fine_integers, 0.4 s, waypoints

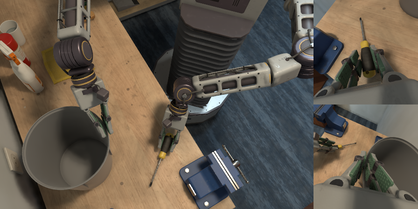R 781 -253 263, 49 42 -76, 72 -69 9, 10. L 709 -58 46, 61 -2 -79, -3 -100 0, 33. Camera 974 -73 972, -40 -7 -91, -28 96 5
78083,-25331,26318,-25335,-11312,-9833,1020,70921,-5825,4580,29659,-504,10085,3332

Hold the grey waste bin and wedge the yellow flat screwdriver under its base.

78073,-25298,26274,-25354,-11398,-9817,38,69093,-7726,5814,28907,-3528,9655,1497
